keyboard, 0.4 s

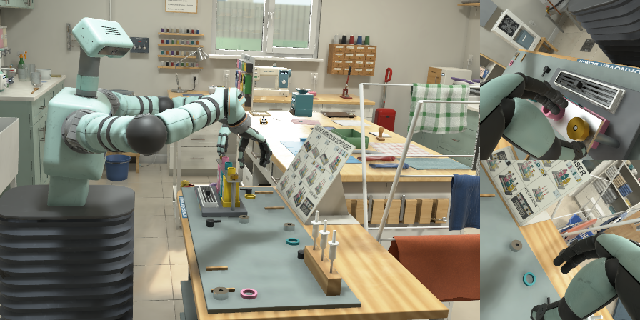R 53 377 1504, 0 100 0, 88 0 47, 52, tips 12 7 104, 20 71 105, 5 72 105. L -40 460 2002, 0 100 0, 20 0 98, 45, tips 12 -11 104, 20 -67 105, 6 -69 105. Base. Camera 631, 1 24 97, 100 -5 0

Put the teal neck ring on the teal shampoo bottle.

R> d52 f78 w10 e7 L> a1 r27 w2 q14 x1 middle 0 2 0
